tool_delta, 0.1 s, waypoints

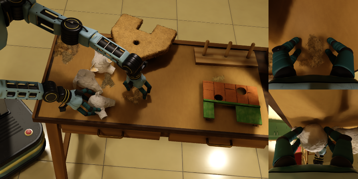R -89 1305 1021, 78 59 20, -25 0 97, 53, tips 19 -34 131, 19 35 131, -19 44 131, -19 -42 131. L 110 1320 1131, 19 96 19, 82 -5 -57, 71, tips 18 43 131, 19 -44 131, -19 -44 131, -19 44 131. Camera 1342, 5 76 65, 100 -7 0

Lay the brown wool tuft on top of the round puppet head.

R502501501500500500485t500503500i500497500m500494500r500507500 L500501500500500500501t500500500i500500500m500500500r500500500
